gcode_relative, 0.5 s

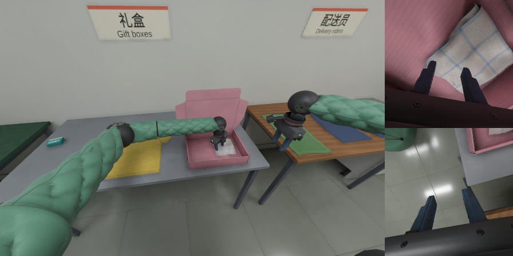R 529 -440 271, -1 0 -100, 100 0 -1, 45. L 735 -243 53, 7 -17 -98, 51 -84 18, 44. Base. Camera 149 -14 698, 78 -6 -62, -8 -100 0

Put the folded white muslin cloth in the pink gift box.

T1 G91 G1 X-0.1 Y0.3 Z0.2
T2 G91 G1 X4.1 Y-4.7 Z1.4 A0.9 B0.3 C-1.6 S47.1
